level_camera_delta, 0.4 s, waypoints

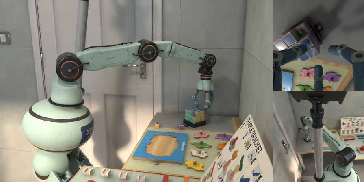R 363 450 1456, -3 100 -3, 86 1 -51, 46, tips 0 -33 146, 26 15 146, -27 15 147. Base. Camera 1277, 0 24 97, 100 2 0

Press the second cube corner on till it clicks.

R511501483502500498501t500501500i501501500m500500500 B500500500
